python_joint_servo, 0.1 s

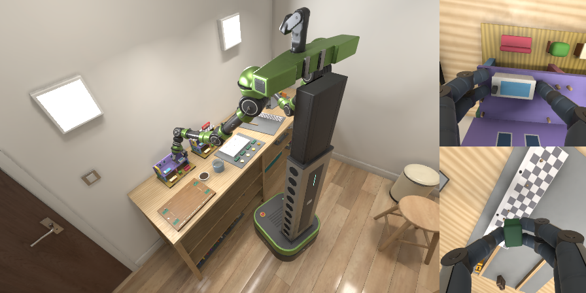R joints 14 22 79 -12 -62 -162, 647 -384 967, 0 0 -100, -86 50 0, 14, tips 0 -16 144, 12 16 146, -12 16 145. L joints 28 36 52 -38 -79 -98, 592 564 941, 2 -1 -100, -25 97 -2, 60, tips 0 39 145, 12 -38 147, -12 -38 146. Torso joints 758. Base. Camera -609 775 2005, 69 -32 -65, -53 -83 -16
right.servo_j([0.249, 0.382, 1.372, -0.203, -1.081, -2.829])
right.gripper.move(0.014)
right.move_thumb(0.000, -0.016, 0.144)
right.move_index(0.012, 0.016, 0.146)
right.move_middle(-0.012, 0.016, 0.145)
left.servo_j([0.490, 0.624, 0.909, -0.666, -1.377, -1.718])
left.gripper.move(0.060)
left.move_thumb(0.000, 0.039, 0.145)
left.move_index(0.012, -0.038, 0.147)
left.move_middle(-0.012, -0.038, 0.146)
torso.move(0.758)
base.move(0.000, 0.000, 0.000)

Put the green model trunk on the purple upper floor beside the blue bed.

right.servo_j([0.249, 0.382, 1.373, -0.203, -1.081, -2.830])
right.gripper.move(0.000)
right.move_thumb(0.000, -0.002, 0.139)
right.move_index(0.012, 0.003, 0.141)
right.move_middle(-0.012, 0.000, 0.139)
left.servo_j([0.487, 0.618, 0.980, -0.667, -1.433, -1.759])
left.gripper.move(0.066)
left.move_thumb(0.000, 0.042, 0.146)
left.move_index(0.012, -0.041, 0.147)
left.move_middle(-0.012, -0.040, 0.146)
